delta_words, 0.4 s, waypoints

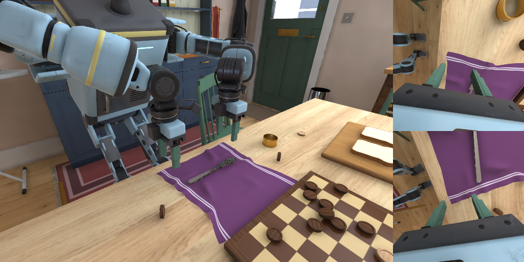R -78 325 445, 1 100 0, 60 -1 -80, 60. L 99 325 583, 0 100 1, 59 0 -81, 60. Base. Camera 388, 0 48 88, 100 1 0

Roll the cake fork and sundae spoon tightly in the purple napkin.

R left 1 down 3 away 1 tipaway 0 L down 2 near 1 tipaway 0 B500500500
